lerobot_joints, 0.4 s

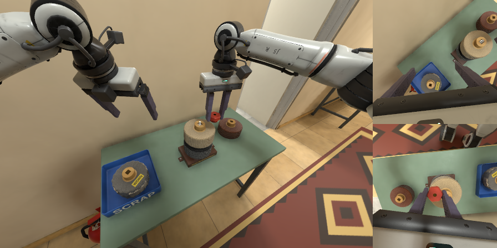R joints 103 30 -90 79 -80 99 -136, 526 -165 255, -1 0 -100, -11 99 0, 43. L joints 99 36 -73 105 -95 97 56, 504 120 307, 36 -8 -93, -22 -98 0, 123. Torso joints 335. Base. Head -7 41. Camera 154 -10 553, 75 -9 -66, -12 -99 0
{"right_j1.pos": 103.2, "right_j2.pos": 29.7, "right_j3.pos": -89.7, "right_j4.pos": 78.7, "right_j5.pos": -79.8, "right_j6.pos": 99.2, "right_j7.pos": -136.4, "right_grip.pos": 33, "left_j1.pos": 98.8, "left_j2.pos": 35.6, "left_j3.pos": -73.3, "left_j4.pos": 105.1, "left_j5.pos": -95.4, "left_j6.pos": 97.2, "left_j7.pos": 55.8, "left_grip.pos": 96, "t1.pos": 335.4, "forward.pos": 0.0, "left.pos": 0.0, "turn_left.pos": 0.0, "pan.pos": -6.7, "tilt.pos": 41.0}

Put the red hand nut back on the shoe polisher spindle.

{"right_j1.pos": 101.4, "right_j2.pos": 20.7, "right_j3.pos": -89.8, "right_j4.pos": 70.5, "right_j5.pos": -81.4, "right_j6.pos": 97.4, "right_j7.pos": -139.6, "right_grip.pos": 25, "left_j1.pos": 99.3, "left_j2.pos": 47.4, "left_j3.pos": -71.1, "left_j4.pos": 110.6, "left_j5.pos": -93.4, "left_j6.pos": 100.7, "left_j7.pos": 57.2, "left_grip.pos": 100, "t1.pos": 335.4, "forward.pos": -0.1, "left.pos": 0.0, "turn_left.pos": 0.0, "pan.pos": -6.8, "tilt.pos": 41.0}
